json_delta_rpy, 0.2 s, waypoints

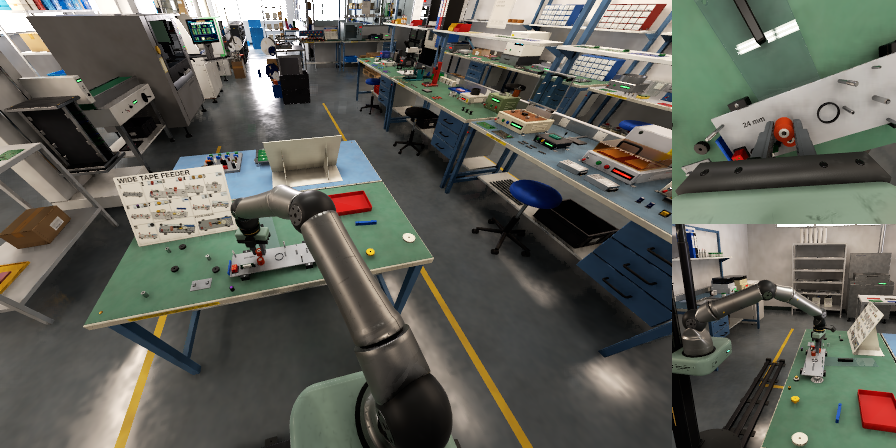R 633 309 863, 1 0 -100, -26 -97 0, 26. Base. Camera 13 132 1565, 70 -16 -70, -22 -98 0

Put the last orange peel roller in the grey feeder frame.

{"arm": {"position": {"x": -2.1, "y": -0.4, "z": 0.0}, "rotation": {"roll": 0.0, "pitch": 0.4, "yaw": 0.0}, "grip": 0.00}}
